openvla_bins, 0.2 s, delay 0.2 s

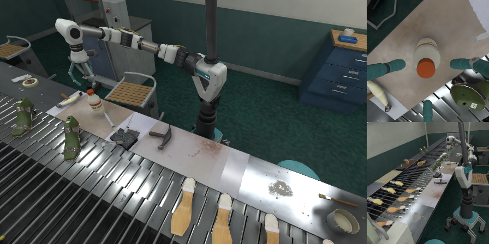R -564 -231 1044, -10 70 71, -11 70 -70, 77, tips 0 -45 199, 39 22 199, -39 22 199. Base. Camera 1631, 2 -68 -73

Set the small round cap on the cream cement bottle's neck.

136 120 123 123 120 135 113 128 128 128 128 128 128 128 128 128 128 128 128
